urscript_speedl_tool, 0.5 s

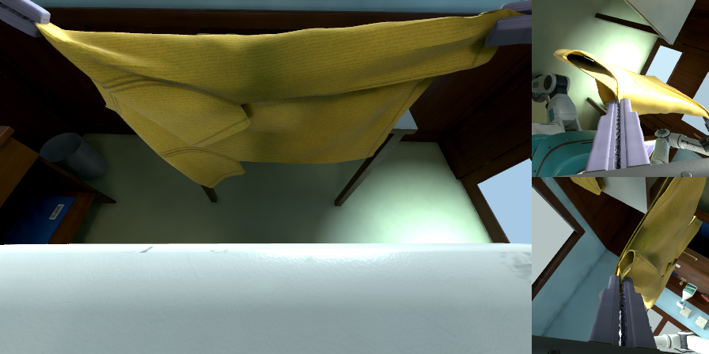R 237 92 224, -83 31 45, -28 46 -84, 3. L -231 87 229, 70 71 7, 58 -61 54, 2. Base. Head 0 60. Camera 1256, 0 87 50, 100 0 0

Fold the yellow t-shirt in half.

speedl(in_tool([0.000, 0.000, 0.000, 0.01, 0.00, -0.01]), a=5) # right
rq_move(255) # right
speedl(in_tool([0.000, 0.000, 0.000, 0.00, 0.00, 0.00]), a=5) # left
rq_move(255) # left
set_base([0.023, 0.000, -0.071])
set_head([0.00, 0.00])
